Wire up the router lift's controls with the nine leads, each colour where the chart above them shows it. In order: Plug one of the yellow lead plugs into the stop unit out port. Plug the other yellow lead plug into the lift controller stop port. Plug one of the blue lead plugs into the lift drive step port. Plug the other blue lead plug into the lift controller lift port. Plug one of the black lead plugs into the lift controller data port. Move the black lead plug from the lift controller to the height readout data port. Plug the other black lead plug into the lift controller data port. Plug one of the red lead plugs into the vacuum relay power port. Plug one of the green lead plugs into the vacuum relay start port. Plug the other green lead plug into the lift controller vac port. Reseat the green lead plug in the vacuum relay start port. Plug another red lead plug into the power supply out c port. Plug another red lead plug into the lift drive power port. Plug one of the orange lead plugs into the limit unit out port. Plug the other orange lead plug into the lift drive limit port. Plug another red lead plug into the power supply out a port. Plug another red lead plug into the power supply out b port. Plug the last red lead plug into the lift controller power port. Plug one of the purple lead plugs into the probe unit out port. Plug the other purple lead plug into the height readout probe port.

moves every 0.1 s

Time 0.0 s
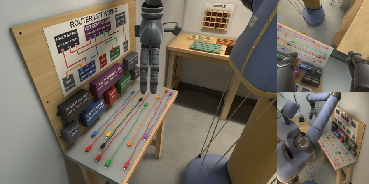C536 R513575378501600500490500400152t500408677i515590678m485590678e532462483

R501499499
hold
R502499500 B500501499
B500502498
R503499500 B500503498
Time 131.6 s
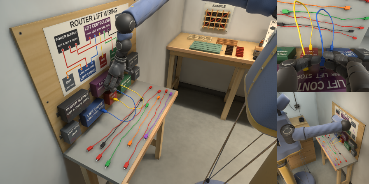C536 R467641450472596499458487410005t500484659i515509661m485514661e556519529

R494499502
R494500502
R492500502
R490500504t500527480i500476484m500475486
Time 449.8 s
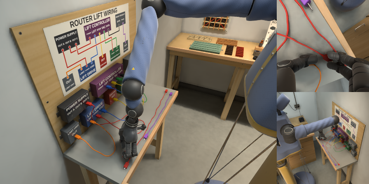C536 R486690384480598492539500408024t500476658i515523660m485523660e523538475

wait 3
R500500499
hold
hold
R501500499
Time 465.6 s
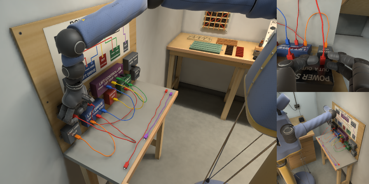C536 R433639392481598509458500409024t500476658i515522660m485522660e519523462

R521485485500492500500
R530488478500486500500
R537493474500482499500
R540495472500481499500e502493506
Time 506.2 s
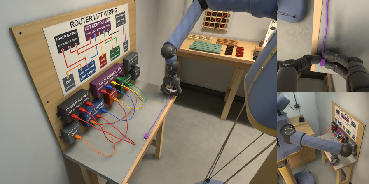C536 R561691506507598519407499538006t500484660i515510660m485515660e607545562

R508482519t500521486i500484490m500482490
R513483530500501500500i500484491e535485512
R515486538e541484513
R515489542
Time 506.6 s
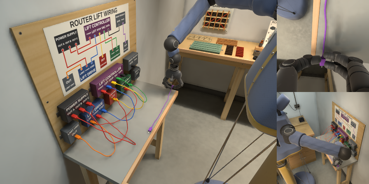C536 R566685520507598519408499538006t500484660i515510660m485515661e620539567

R513490543501499499500
R509491544501496499500e544499509
R505491544501493500500e546504507
R503492543501491500500t500522485i500482489
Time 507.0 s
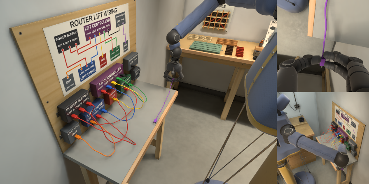C536 R569681539506598520405500532006t500484660i515510660m485515661e638538570

R500493537501490500500t500524483i500481488m500479488
R490492523500487500500t500526480i500479486m500477486
R482491509500484500500
R475490501501482500500t500523483i500481488m500480488
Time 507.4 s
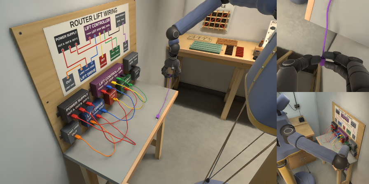C536 R564679548502598520401500512006t500484660i515510660m485515661e645536571

R473490497501481500500t500522485i500482489m500481489e487496499
R473490496501480501500t500521486i500483490m500482490e489494499
R474490495500480501500t500522485i500482489m500481489
R476491493500481501500t500524483i500480488m500479488
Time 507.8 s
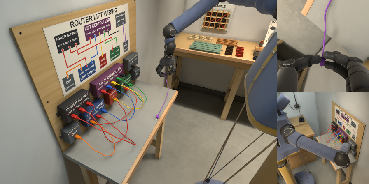C536 R553675547496598520401500483006t500484660i515510660m485515661e640534571

R476492491500481500500t500526480i500478486m500477486
R477493487500480501500t500527479i500477485m500476485
R478494483500480501500e491498500
R480495482500481501500t500528479e489496499
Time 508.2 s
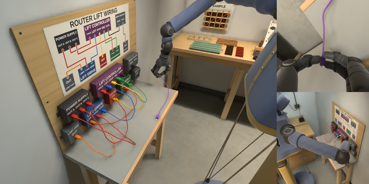C536 R543673542490598518411499455005t500484660i515510661m485515661e635533570

R480495482500481501500
R481495482500480501500
R480496481500480502500
R480496482500481502500
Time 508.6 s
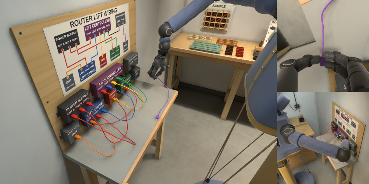C536 R534672535483597515427497432005t500484660i515510661m485515661e630532569

R478496483500481501500
R474497486500481501500e484497498
R468498491499481501500
R466499498499484501500t500526481i500479487m500478487
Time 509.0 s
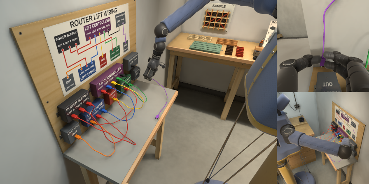C536 R522672530479597509448496414005t500484660i515510661m485515661e623531568

R468499502500488501500t500528479i500477485m500476485
R476499504500494501500
R485499504t500527479i500478485
Rt500524482i500480487m500479487
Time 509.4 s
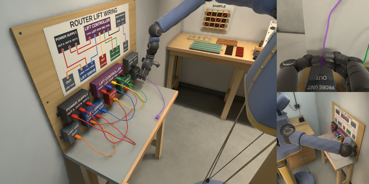C536 R512672532478597507455496411005t500484660i515510661m485515661e617532566

Rt500521485i500482489m500481489
hold
hold
R500499499500499500500
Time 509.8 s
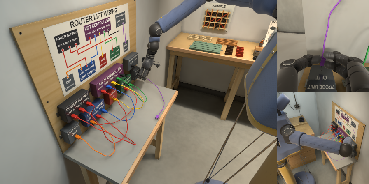C536 R513672532478597507455496411005t500484660i515510661m485515661e617532566

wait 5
R501498499
hold
hold
hold
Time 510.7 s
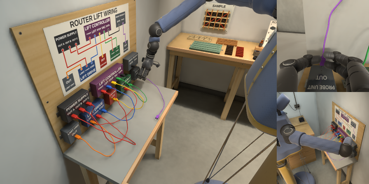C536 R513672532477597506456496410005t500484660i515510661m485515661e617532566

R497498500501500500500
R494498502502500501500
R493498504502499501500
R493498504e495500499
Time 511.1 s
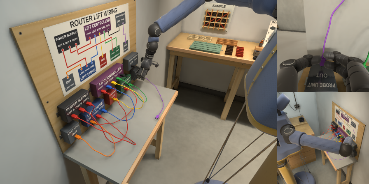C536 R510672534477597508457497410005t500484660i515510661m485515661e616532566

R493498503e493498498
R493498502
R492497502
R492498503t500524483i500480488m500479488
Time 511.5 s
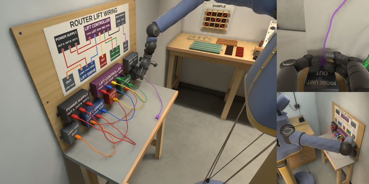C536 R508672535477597508457497410005t500484660i515510661m485515661e613531565

R491498504t500526481i500478486m500477486
R491498504t500528478i500477484m500475484
R489498505
R487498506
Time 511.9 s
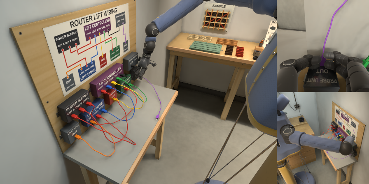C536 R506672536477597508457497410005t500484660i515510661m485515661e612532564

R489498505
hold
R492498504
R495499502
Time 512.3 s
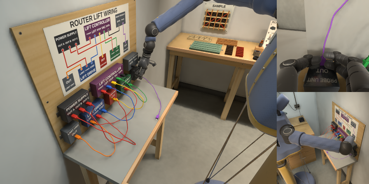C536 R506672536477597508457497410005t500484660i515510661m485515661e612532564

R498499501
R499499500
R499499499
hold
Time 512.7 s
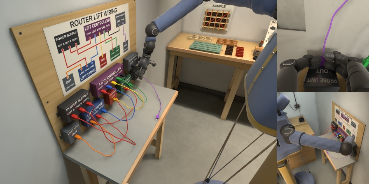C536 R506672536477597508457497410005t500484660i515510661m485515661e612532565

hold
R500498499
R501498499
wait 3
Rt500525481i500480486m500478486
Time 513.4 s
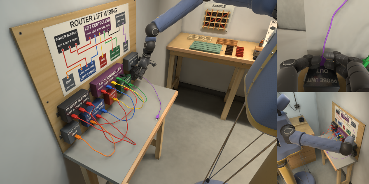C536 R506672536477597508457497410005t500484660i515510661m485515661e613532565

Rt500513489i500492493m500489492
Rt500498497i500507498m500503497
Rt500492499i500513500m500508499
Rt500490499i500514500m500508499
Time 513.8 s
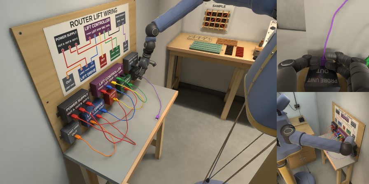C536 R506672536477597508457497410015t500480658i515518660m485519660e613532565

R501498498t500492501i500509501
Rt500497500i500503500m500502500
hold
Rt500501500i500499500
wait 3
R500497499
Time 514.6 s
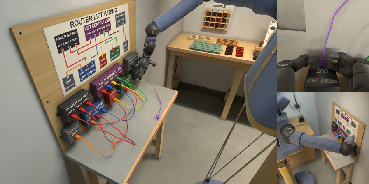C536 R506672536477597508457497410024t500476658i515523660m485523660e613532565

R501494498
R504489497
R509484495501499500500
R519481492501497499500e513490504
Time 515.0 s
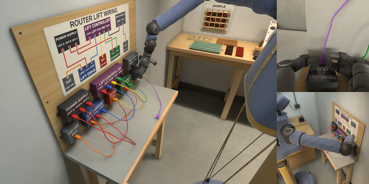C536 R508669535476597508457497410024t500476658i515523660m485523660e615530566

R531481488501494497500e519487505
R538484483501492496500e523490506
R538487479500489497500e522494505
R530491475500486498500
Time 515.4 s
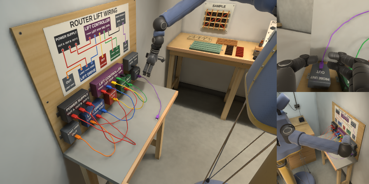C536 R522662529479597507468500405024t500476658i515523660m485523660e624525568

R523496471500483498500
R516495469500482499500
R515498468500482499500
R514498468500482499500e500498500
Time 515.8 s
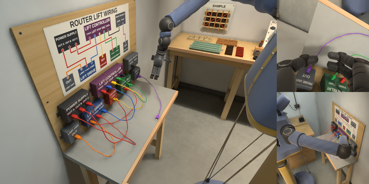C536 R530661517479598502493501400024t500476658i515522660m485523660e628525569

R514498468500481499500
R514498468500481500500
R515499468500482500500
R515498468500481500500
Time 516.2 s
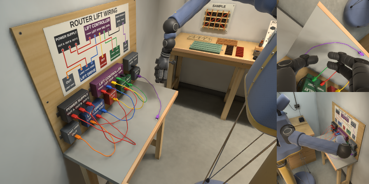C536 R536661504479598497520501402024t500476658i515522660m485523660e627525568

R514497468499481500500
R512499468499482499500e495500499
R509502466500482499500e484500496
R503507464500481500500e477503494
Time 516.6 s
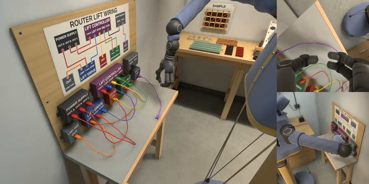C536 R541661490481598491546501411024t500476658i515522660m485523660e622524567

R498510461500481500500
R495512461500481500500
R494514460500482500500
R494515460499482500500
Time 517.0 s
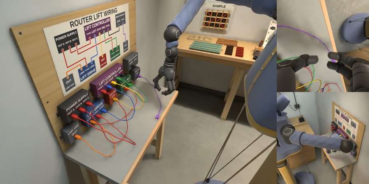C536 R539666474484598487568501427024t500476658i515522660m485523660e607528563

R494514460499482500500
R493515461500482500500e462511483
R493519461500483500500e460511481
R491524465500486500500
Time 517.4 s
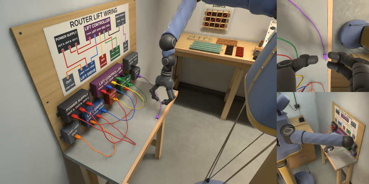C536 R536674458489598483585500447024t500476658i515522660m485523660e589533555

R492530471500491500500
R493526480500495501500
R497519489
R499510495500499500500
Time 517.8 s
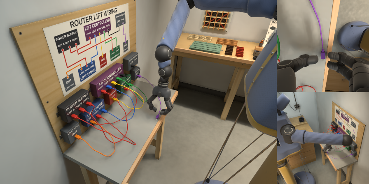C536 R533685449490598482589500455024t500476658i515522660m485523660e580542549

R500503498
hold
hold
hold
hold
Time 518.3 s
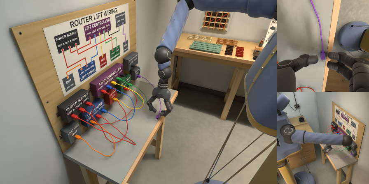C536 R533686449491598482590500456024t500476658i515522660m485523660e579543548

R501504500500501500500
R501510500
R502513500500501500500e503509502
R501512499e502509501
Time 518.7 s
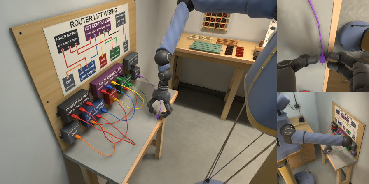C536 R534691449491598482589500455024t500476658i515522660m485523660e579545548

R500510499500501501500e502507501
R500507499
R501503499500500500500
R501501499
hold
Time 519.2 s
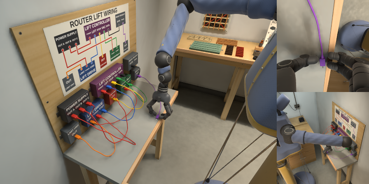C536 R534693449490598481589500454024t500476658i515522659m485523660e579547547

Ri500501502
hold
hold
Rt500505500i500496501m500495500
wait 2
R500500500t500503500i500501501m500495500
